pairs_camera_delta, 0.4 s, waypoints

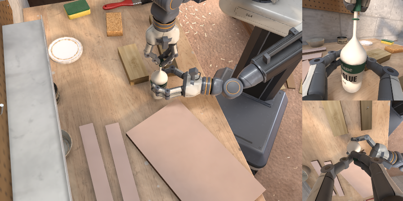R 26 -123 925, -4 53 85, 99 -11 12, 0, tips 0 -6 145, 12 3 145, -12 10 146. L 20 -67 1014, -99 -12 12, 16 -82 55, 42, tips 0 31 144, 12 -27 146, -12 -28 146. Camera 1780, 5 -53 -85

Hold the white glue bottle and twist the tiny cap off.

R: position x=+1 y=-2 z=-5 rotation rx=+0.8 ry=-11.3 rz=-18.2 thumb thumb_x=+0 thumb_y=+6 thumb_z=-3 index index_x=+0 index_y=-1 index_z=+0 middle middle_x=+0 middle_y=-5 middle_z=-2 | L: position x=-1 y=+0 z=+1 rotation rx=-0.2 ry=+0.0 rz=+0.0 grip=-15 thumb thumb_x=+0 thumb_y=-31 thumb_z=-12 index index_x=+0 index_y=+27 index_z=-10 middle middle_x=+0 middle_y=+25 middle_z=-7
